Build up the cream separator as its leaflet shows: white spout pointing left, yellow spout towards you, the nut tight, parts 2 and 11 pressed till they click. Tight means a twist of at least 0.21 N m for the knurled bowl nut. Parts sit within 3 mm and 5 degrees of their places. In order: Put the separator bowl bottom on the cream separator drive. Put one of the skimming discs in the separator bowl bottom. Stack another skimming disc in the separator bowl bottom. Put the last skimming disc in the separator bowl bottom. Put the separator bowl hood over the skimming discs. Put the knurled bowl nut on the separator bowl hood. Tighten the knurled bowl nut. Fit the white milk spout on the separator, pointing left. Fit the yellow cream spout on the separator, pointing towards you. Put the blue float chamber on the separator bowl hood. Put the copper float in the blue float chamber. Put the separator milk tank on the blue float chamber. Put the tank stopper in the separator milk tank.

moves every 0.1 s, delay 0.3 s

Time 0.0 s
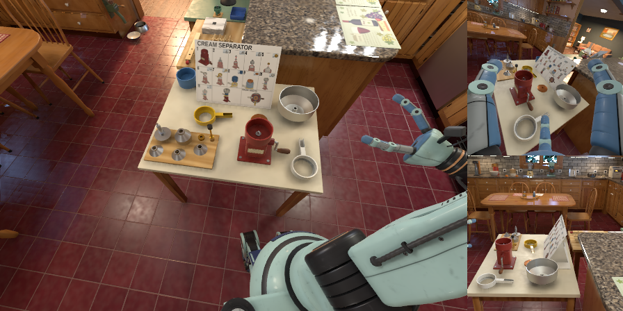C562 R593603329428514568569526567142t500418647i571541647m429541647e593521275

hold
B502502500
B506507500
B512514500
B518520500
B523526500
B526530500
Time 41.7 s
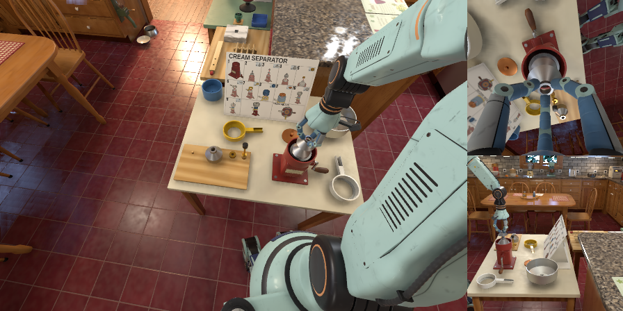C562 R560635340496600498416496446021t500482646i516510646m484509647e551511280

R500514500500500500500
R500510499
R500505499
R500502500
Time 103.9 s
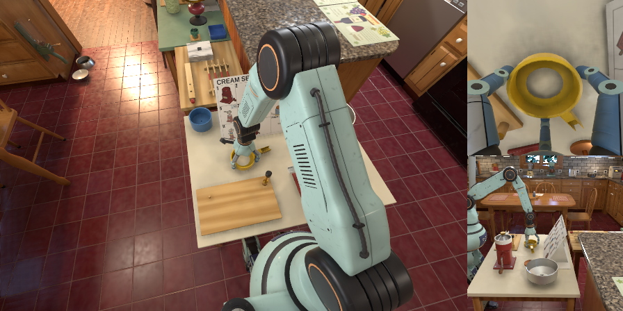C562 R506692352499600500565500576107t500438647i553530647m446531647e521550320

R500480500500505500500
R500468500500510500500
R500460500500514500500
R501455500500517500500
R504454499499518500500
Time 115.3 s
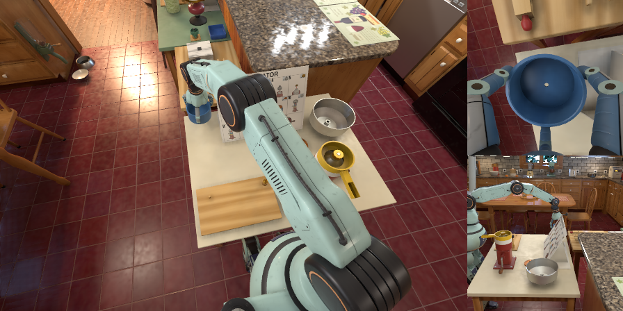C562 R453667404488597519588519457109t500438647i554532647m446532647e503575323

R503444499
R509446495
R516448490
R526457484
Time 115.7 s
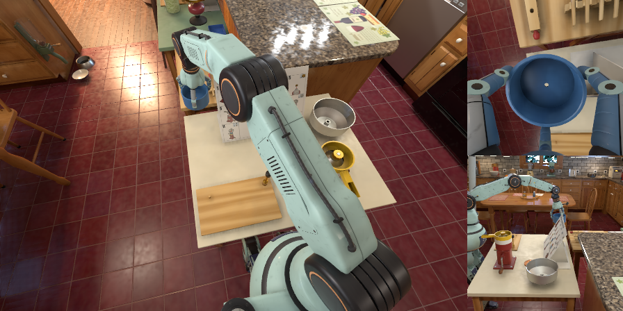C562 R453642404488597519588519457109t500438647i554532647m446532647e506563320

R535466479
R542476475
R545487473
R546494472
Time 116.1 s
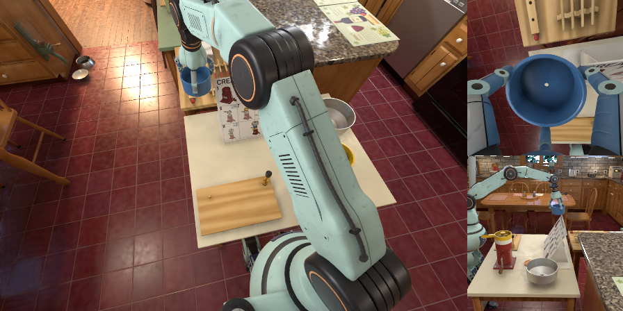C562 R460621400488597519588519457109t500438647i554532647m446532647e512547314

R547498471
R548499471i474487498m526484498
R547499471
R547499471
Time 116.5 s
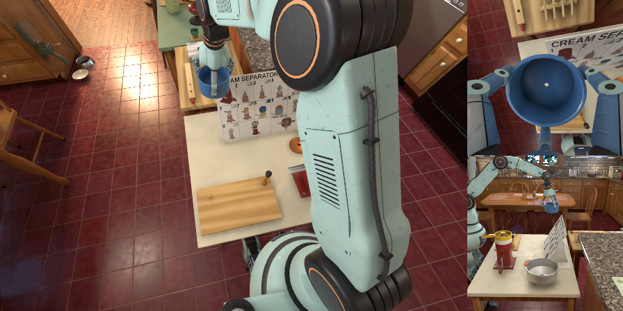C562 R480614388488597520588520457109t500438647i554532647m446532647e524528302

R547499472
R547499472
R547499471
R547499471
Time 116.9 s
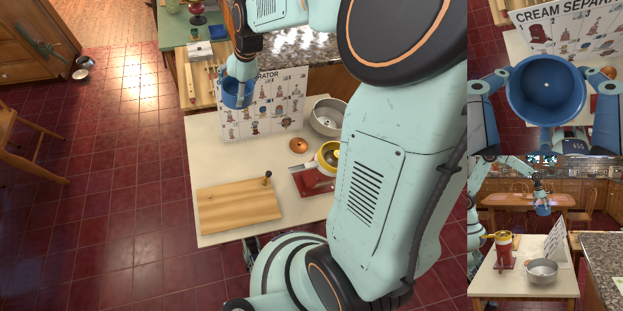C562 R501615376488597520588520457109t500438647i553532647m446532647e535517290

R547499471
R548499471
R547499472
R548499472
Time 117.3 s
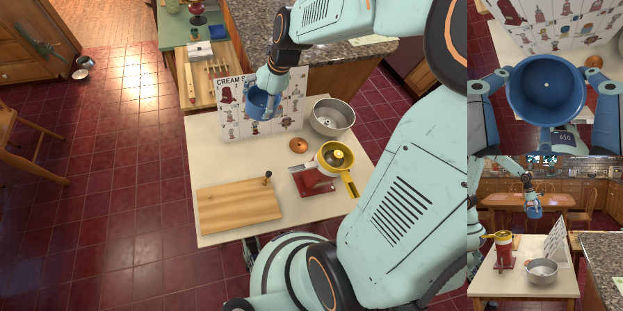C562 R522615363488597520588520457109t500438647i553532647m446532647e543510278

R547499472
R548499471
R547499472m527485499
R547501472
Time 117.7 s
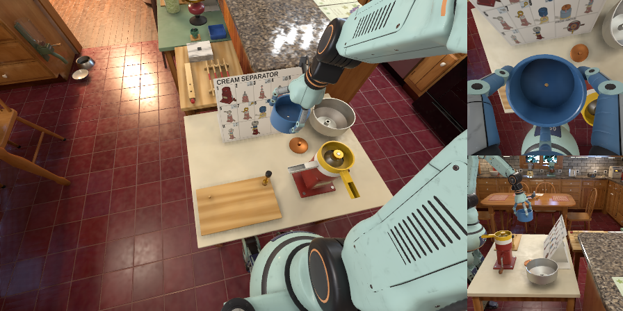C562 R543615351488597520588520458109t500438647i553532647m446532647e547506266

R548502471
R545505473m528484498
R541509476
R532515481
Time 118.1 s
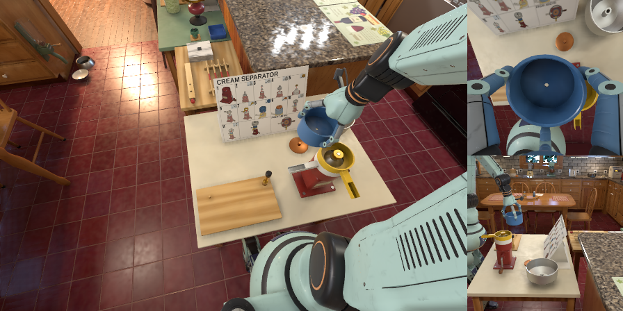C562 R561615340488597520588520458109t500438647i553532647m446532647e548505259

R520517489
R509511495
R503503498
hold
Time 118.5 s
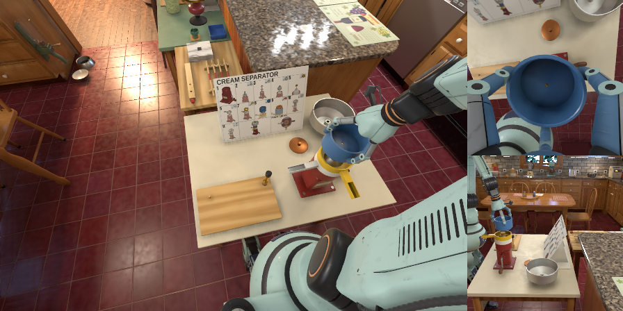C562 R581620328488597520588520458109t500438647i553533647m445532647e550505260

hold
R499505502499500499500
R499511503498500498500m529485498
R499513502
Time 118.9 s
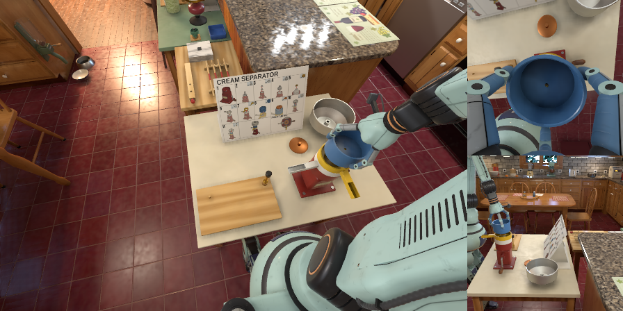C562 R584623326488597519588519457109t500438647i553533647m445532647e551506262

R499510500
R500508499
R500505500
hold
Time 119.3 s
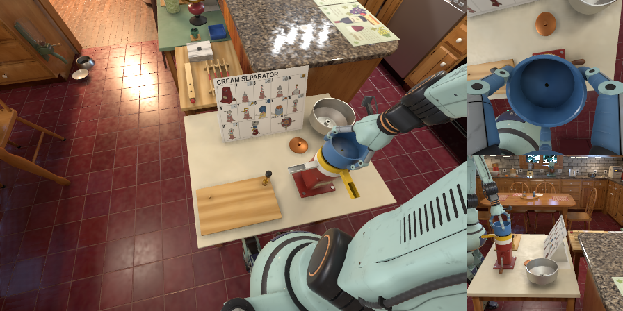C562 R584627327490598518589517457109t500438647i553533647m446533647e553506265

hold
R500501500t499511501i480490500m522489500
R500499500t500504501i493497501m507496501
R500495500t500499500i501501500m499501500
R500490500t500497500i503501500m497502500
R500479500t500495500i504502500m496502500
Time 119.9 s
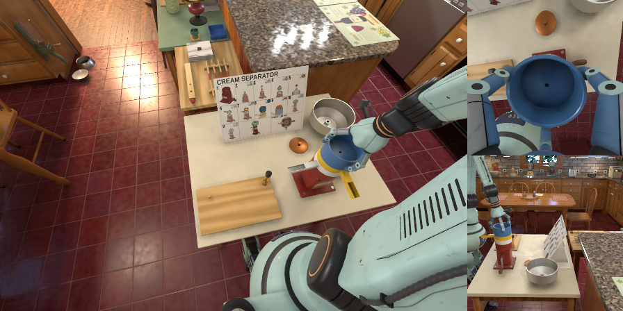C562 R584630327490598518589517457109t500438647i553533647m446533647e554507267

R500473500t500487500i512505500m489505500
R500482499i510504500m492504500
R500494500
Rm499500500
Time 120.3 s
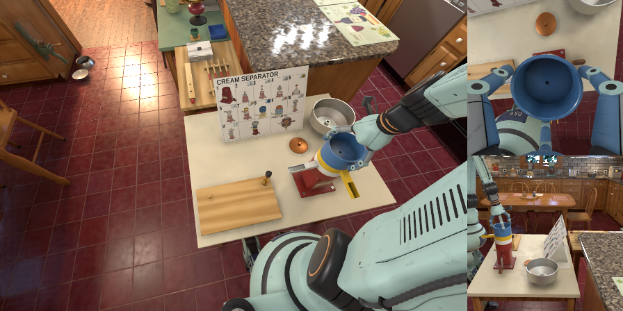C562 R584625327490598518589517457116t500435647i556534647m442535647e552506264

hold
R500499500t500508500i496497500m505497500
R499492504t500513500i491494500m510494500
R498486511499500500500i491494500m510494500
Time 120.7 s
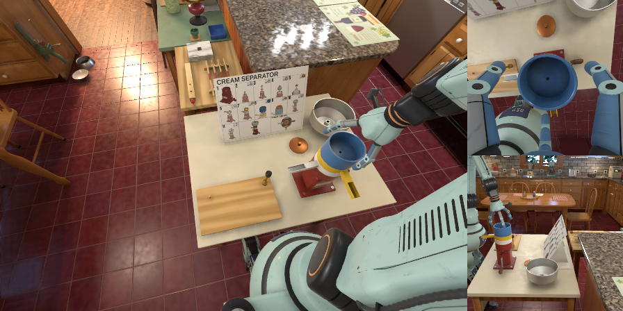C562 R584620327490598518589517457137t500424647i566539647m434539647e550505261

R496485522t500507499i491495499m509494499
R495488532498499499500t500504500i491495500m510494500
R493492542498499499500t500503500i490495500m510494500
R491496548498499499500t500505500i490494500m511494500
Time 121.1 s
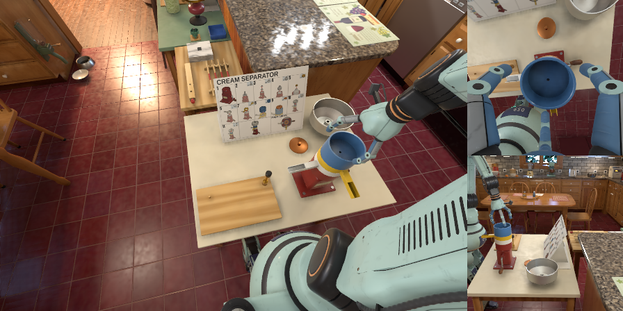C562 R583617330490598517589516457117t500435647i558533647m443533647e550505261

R491502550498499499500t500507500i490494500m510494500
R491508550498499499500t500509500i490494500m510494500
R492519545499499499500t500509500i490494500m510494500
R493530539499499498500t500508500i490494500m510494500
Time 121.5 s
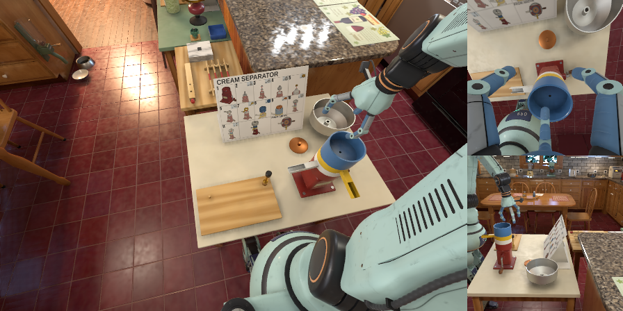C562 R580613347492599513590513458096t500440647i547527647m454526647e553508270

R495539528499499498500t500510500i489494500m510494500
R496546518499499499500t500512500i489494500m510495500
R498550510499500499500t500512500i495497500m504498500
R500551504499500499500t500512500i495497500m504498500
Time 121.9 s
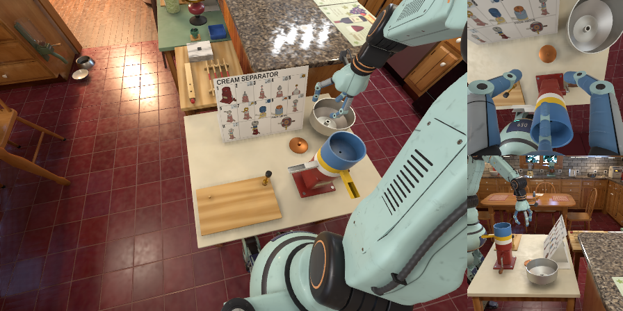C562 R576621366494599509590510458070t500451647i535520647m466519647e557516289

R500551500498499499500t500502499i497498499m503498499
R500551499498499498500t500506498i489494496m511494496
R500551500498499498500t500503499i497499499m502499499
R500550500498499499500t500510498i492495497m508495497
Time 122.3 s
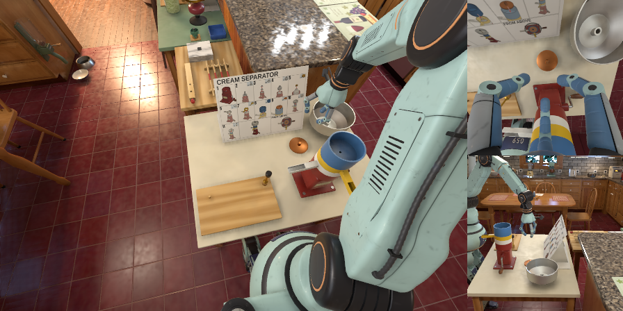C562 R575642372495600506591507459048t500465647i526515647m474515647e560525303

R500548500499499499500t500502501i505502502m495502502
R500545500499499499500t500501500i500499500m500500501
R499537500499499499500t500498501i506503502m494503502
R499529499
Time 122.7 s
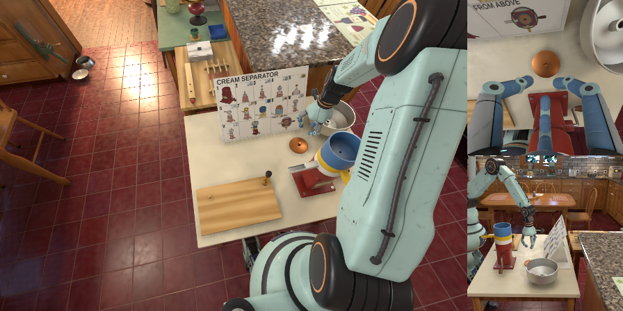C562 R575665372497600502592503460033t500471645i520511645m480512644e562537315

R500515499500500499500t500500501m497502501
hold
R500500500
hold
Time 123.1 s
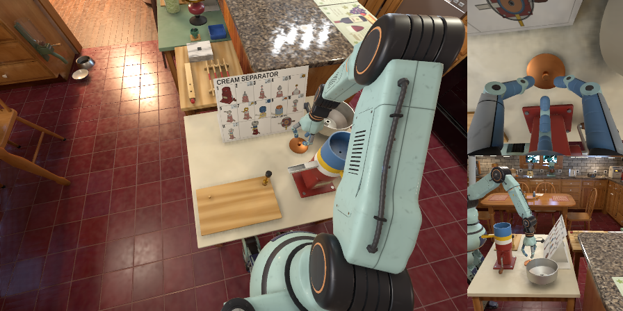C562 R575681372499600500592501461038t500472646i523513646m477513646e563549323

R500501500t500505500i496498500m504498500
R501509500
R501516501t500505500i496498500m504498500
R501517501t500505500i496498500m504497500
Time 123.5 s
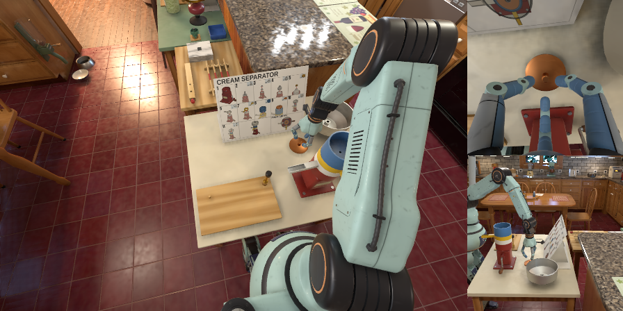C562 R575683372499600500592501461039t500472647i524513646m476514647e563549323

R500515500t500505500i496498500m504497500
R500511500t500505500i496498500m504497500
R500507500t500505500i496498500m505498500
Rt500505500i496498500m505498500
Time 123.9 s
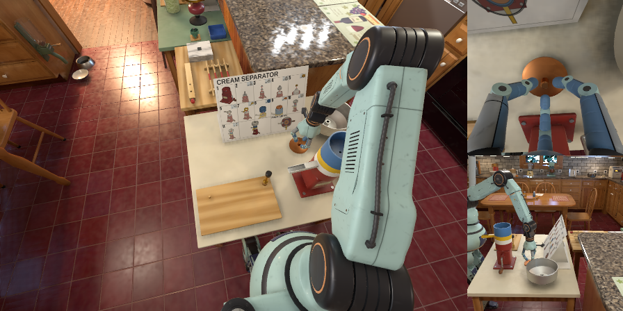C562 R575689372499600500592501461027t500479647i519511646m481511647e563554326

Rt500505500i496498500m505498500
Rt500505500i496498500m505497500
Rt500501500i496498500m501499500
Rt500503498i497498498m504497497
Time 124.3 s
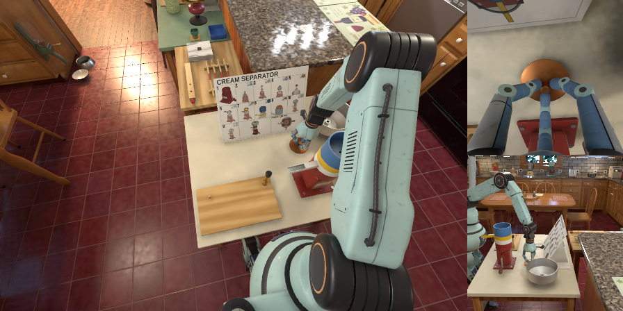C562 R575692372499600500592501461016t500485647i515508647m486508647e564556327

Rt500507496i491495495m510494494
Rt500511494i487493492m514492491
Rt500509496i490495494m511494494
hold
hold
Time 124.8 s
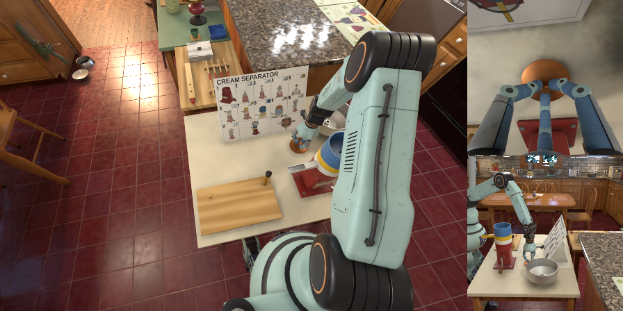C562 R575692372499600500592501461012t500487646i513507646m488507647e564556327

R500490500
R500478500
R500467500
R500459500
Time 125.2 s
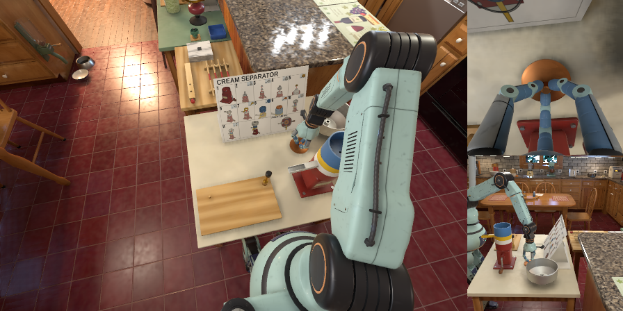C562 R575692372499600500592501461011t500488646i513507646m489507646e564556327

R500452500
R500447500t500509496i488494494m511492494
R500446500t500510495i487493493m513491493
R500446501t500511494i486492492m514491491
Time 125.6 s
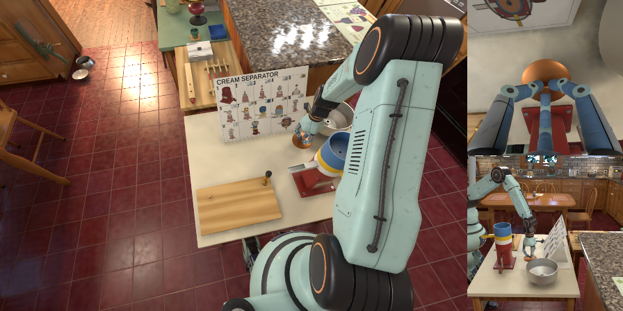C562 R575678372499600501592501461011t500488646i513507646m489507646e563546321

R500446500
R500445498
R501446494
R503447488
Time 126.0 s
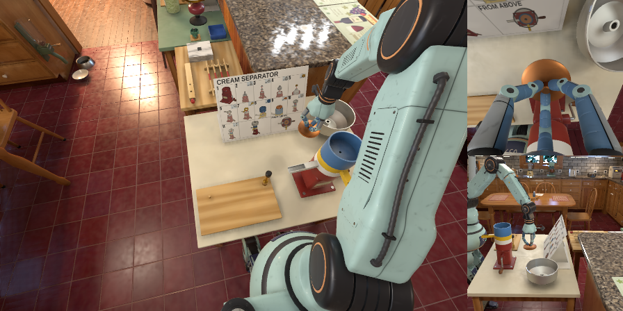C562 R575654372499600501592501461010t500488646i513507646m489507646e560532311

R504452479
R505456471
R507461464
R508469458
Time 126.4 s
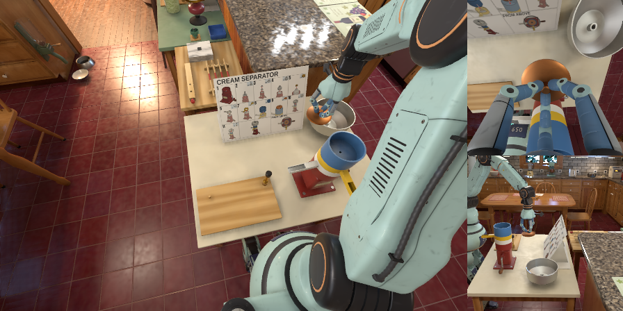C562 R576630369499600501592501461010t500488646i513507646m489507646e558521298

R509476453
R510482449
R509492450
R508502454
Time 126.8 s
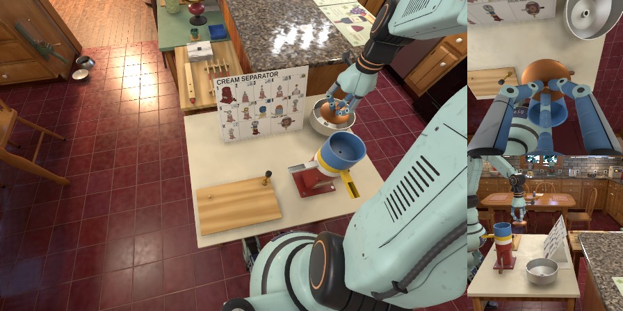C562 R578614356499600501592501461010t500488646i513507646m489507646e555511280

R506514469
R503522483
R501516493
hold
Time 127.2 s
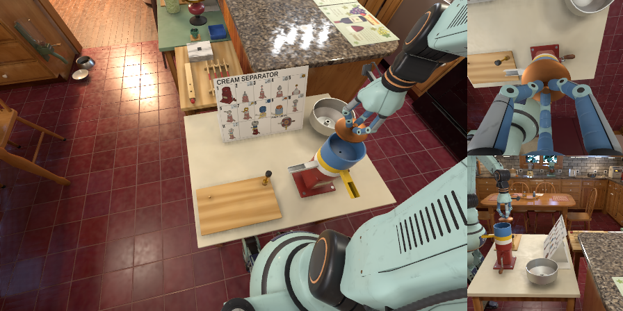C562 R583609332499600501592501461010t500488646i513507646m489507646e550506263

hold
Ri485493492m513491492
hold
R499503500
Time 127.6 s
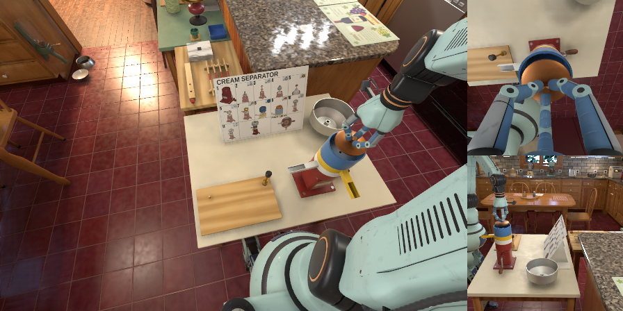C562 R584615327499600501592501461010t500488646i513507646m489507646e550506263

R498507500501500499500
R499509500
R499511500
R500516500
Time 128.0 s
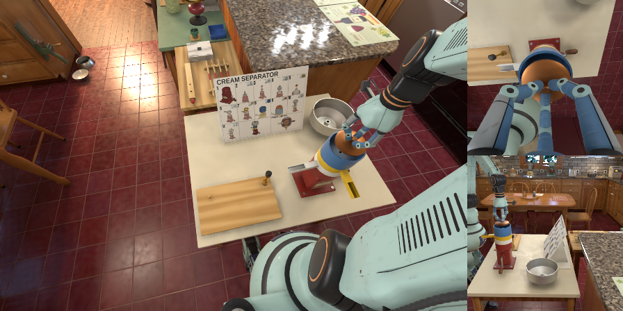C562 R584615327499600500592501461010t500488646i513507646m489507646e550506263

R500521500
R500519500
R500514500
R500509499
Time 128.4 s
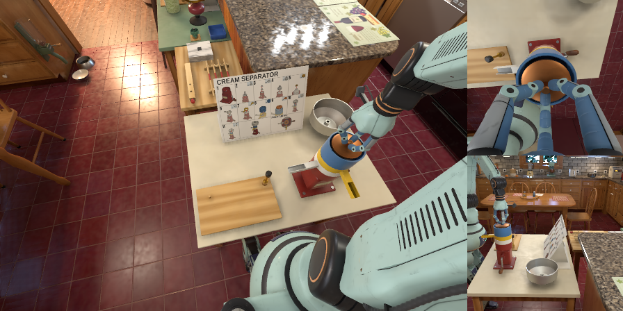C562 R583621327500600501592500461010t500488646i512507646m489507646e551506266

R500506500
hold
hold
Rt500508496i489495494m510493494
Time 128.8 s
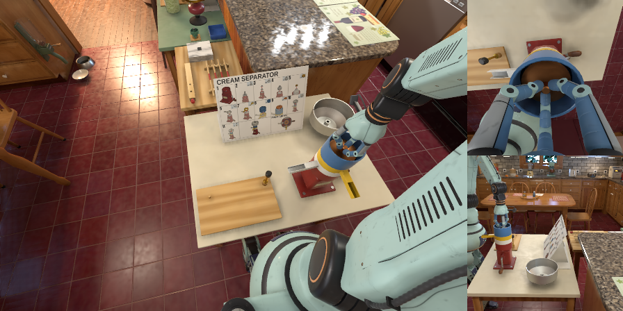C562 R583628327500600501592500461010t500488646i512507646m489507646e553507270

R500499500t500503498i496498498m504497498
R500496500t500499500i501500500m499500500
R500491500t500497500i503502500m497502500
R500479500t500495500i504503500m496502500
R500470500t500487500i510506500m490505500
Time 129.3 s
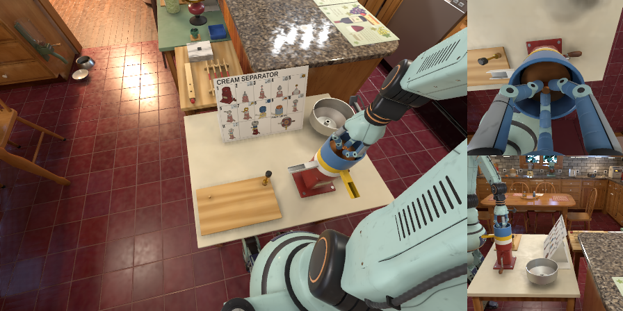C562 R583628327500600501592500461012t500488646i513507646m488508646e553507270

R500479499t500490500i507504500m492504500
R500493500
hold
hold
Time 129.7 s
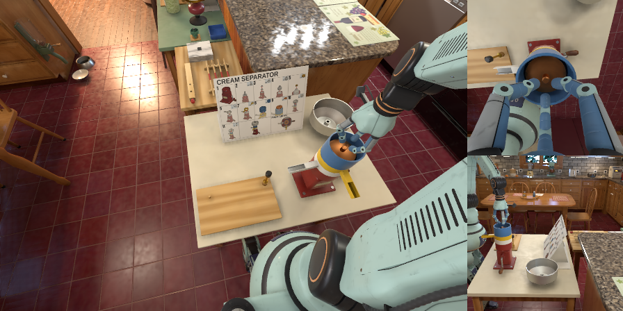C562 R583618327500600502592500461028t500478646i520511646m481511646e551506265

R501491502t500493500i506503500m494503500
R503483507t500490500i508504500m492504500
R508485519m493504500
R513493531
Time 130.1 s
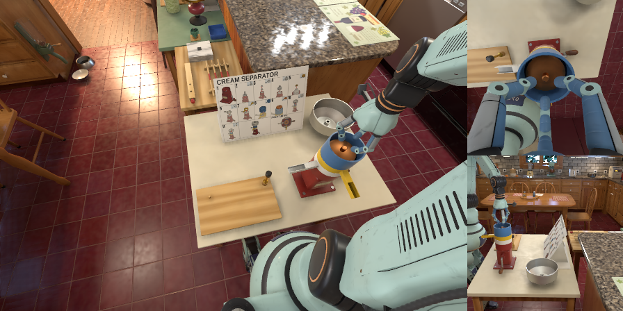C562 R583617327500600501592500461035t500475646i522513646m478513646e550506264

R517503540
R519513544501500500500
R520518545
R520521544
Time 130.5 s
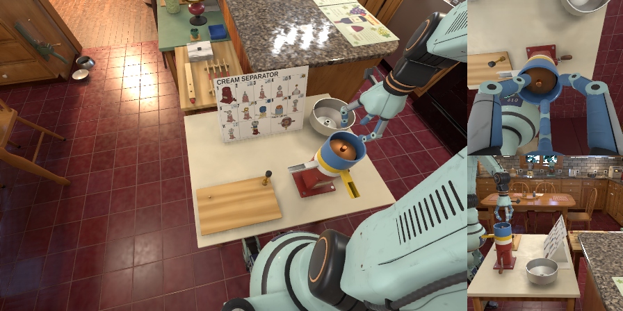C562 R588612338500600501592500461053t500465646i530517646m470517646e553507268

R519522544
R519523545
R519522543
R519522543
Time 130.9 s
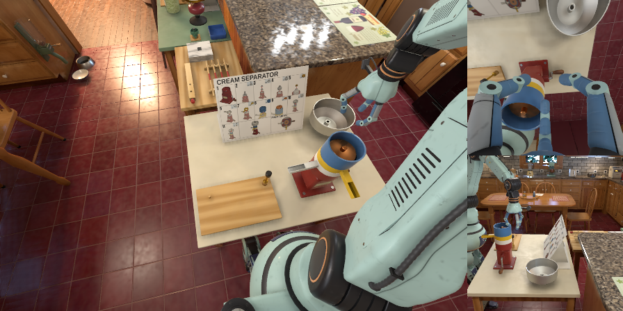C562 R596620358500600501592501461053t500465646i530517646m470517646e561515286

R519523544502500499500
R519525543
R518528540
R518533539
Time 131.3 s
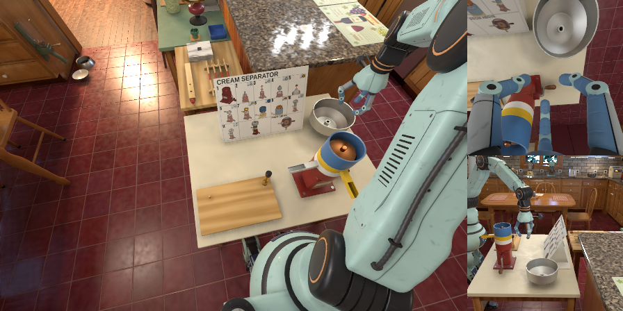C562 R604630377500600501592501461053t500465646i530517646m470517646e570528304

R515537534
R512542528
R509544520
R506545514
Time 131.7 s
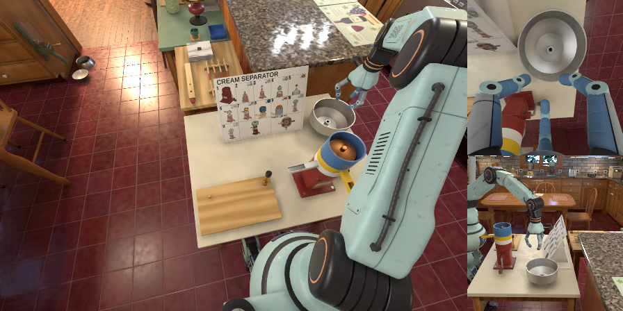C562 R612643395500600502592500461053t500465646i530517646m470517646e577548318

R504538508502500499500
R502529503
R500516501
R500505500
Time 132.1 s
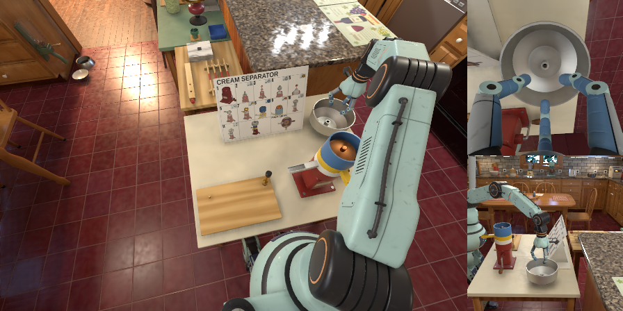C562 R615662403500600502592500461053t500465646i530517646m470517646e582568327

hold
hold
R499517500t500504500i496498500m504498500
R499534500
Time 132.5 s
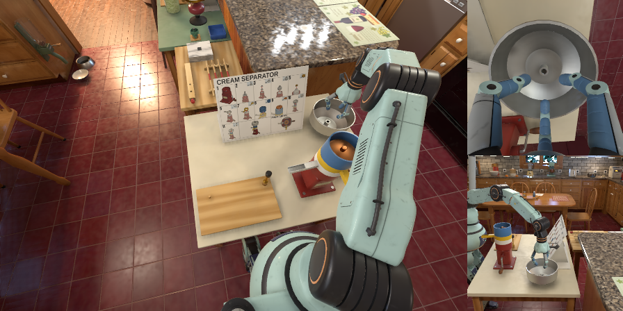C562 R615668403501600503592500461053t500465646i530517646m470517646e582573328

R499540500t500504500m504498500
R499536500t500504500i497498500m504498500
R499531500t500504500i497498500m504498500
R500522500t500504500i497498500m504498500
